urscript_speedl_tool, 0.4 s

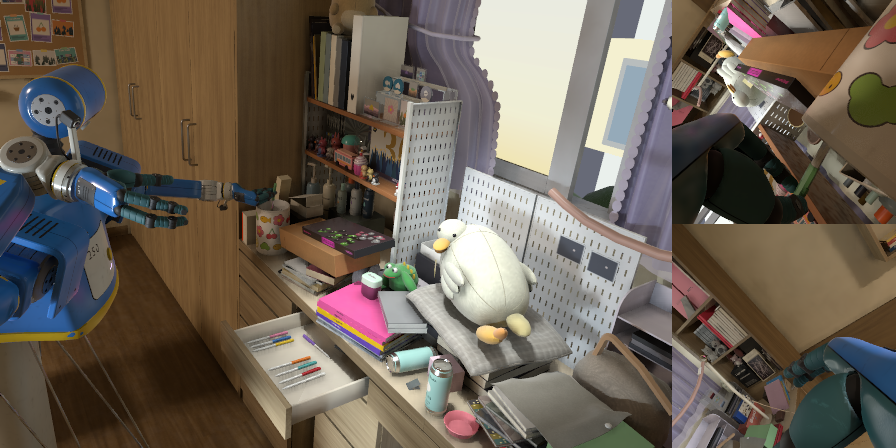R -235 309 798, 89 17 42, 41 12 -91, 96, tips 15 -12 123, 21 106 124, 4 106 125. L -185 673 1832, 81 -12 57, -58 -10 81, 0, tips 16 -34 124, 17 -55 126, 7 -44 68. Base. Camera 1034, 2 39 92, 100 -6 0

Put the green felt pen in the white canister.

speedl(in_tool([0.000, 0.000, 0.000, 0.00, 0.00, 0.00]), a=5) # right
rq_move(0) # right
set_thumb([0.000, 0.000, 0.000]) # right
set_index([0.000, 0.000, 0.000]) # right
set_middle([0.000, 0.000, 0.000]) # right
speedl(in_tool([0.063, -0.006, -0.009, 0.00, 0.00, 0.00]), a=5) # left
rq_move(255) # left
set_thumb([-0.001, 0.005, 0.001]) # left
set_index([0.000, -0.005, 0.001]) # left
set_middle([0.000, 0.000, 0.000]) # left
set_base([0.000, 0.000, 0.000])
